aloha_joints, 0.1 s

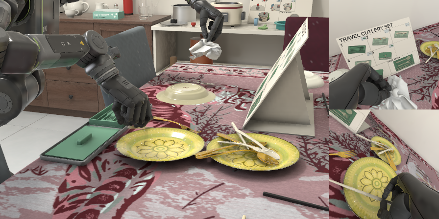R joints 60 77 -77 141 30 -80 89, 369 -298 807, 0 0 -100, 95 -33 0, 0, tips 18 36 106, 19 53 108, 6 45 63, -10 43 56, -22 42 50. L joints 104 49 -98 91 102 -45 29, 580 153 953, -13 -40 -91, -95 31 0, 0, tips 15 -41 125, 24 -50 126, 3 -46 125, -10 -43 56, -22 -42 51. Torso joints 227. Base. Camera 479 -1302 1197, -3 95 -32, 100 3 -1
[1.823, 0.863, -1.718, 1.583, 1.777, -0.778, 0.500, 0.00, 0.015, -0.041, 0.125, 0.024, -0.050, 0.126, 0.003, -0.046, 0.125, -0.010, -0.043, 0.056, -0.022, -0.042, 0.051, 1.044, 1.344, -1.343, 2.454, 0.525, -1.392, 1.560, 0.00, 0.018, 0.036, 0.106, 0.019, 0.053, 0.108, 0.006, 0.045, 0.063, -0.010, 0.043, 0.056, -0.022, 0.042, 0.050, 0.227, 0.000, 0.000, 0.000]

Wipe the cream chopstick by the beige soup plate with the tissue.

[1.823, 0.863, -1.718, 1.582, 1.777, -0.778, 0.500, 0.00, 0.017, -0.060, 0.117, 0.021, -0.041, 0.122, 0.005, -0.039, 0.121, -0.010, -0.042, 0.056, -0.021, -0.042, 0.050, 1.018, 1.456, -1.344, 2.446, 0.528, -1.259, 1.506, 0.00, 0.018, 0.041, 0.104, 0.019, 0.049, 0.105, 0.006, 0.044, 0.063, -0.010, 0.043, 0.055, -0.021, 0.041, 0.051, 0.227, 0.000, 0.000, 0.000]
